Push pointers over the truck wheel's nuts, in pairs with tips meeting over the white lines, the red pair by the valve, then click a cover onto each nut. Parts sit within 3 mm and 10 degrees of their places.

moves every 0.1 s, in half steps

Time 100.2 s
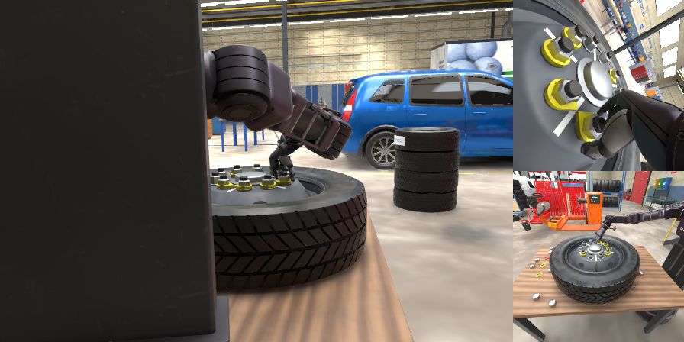C510 R520559558522595521430500572033t513508604i513571605m505537562r491535552l482532548e536520468

R498486498r500500502l500500502
R498470496
R498452492
R498438482500496502500r500499501
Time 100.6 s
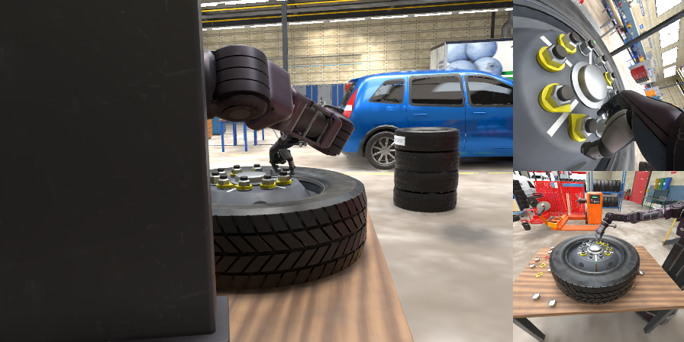C510 R520552557522595521430500572033t513508604i513571605m505537562r492535554l482532549e537518468

R492432458496488506500l500501501
R487434432492482508500e548476470
R485448412490478508500r500499501e556480455
R485464404490476508500
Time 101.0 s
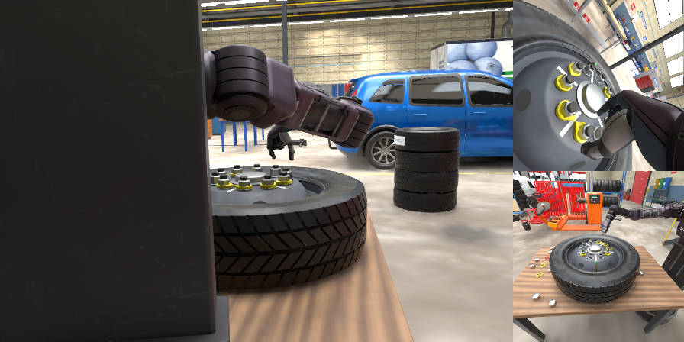C510 R517541543515597519422499562033t513508604i513571605m505537562r492534555l482533550e546514462

R483480406488476510500
R485492416484478512500e540486458
R487500428480480512500e530480470
R489502440480482510500e522480478
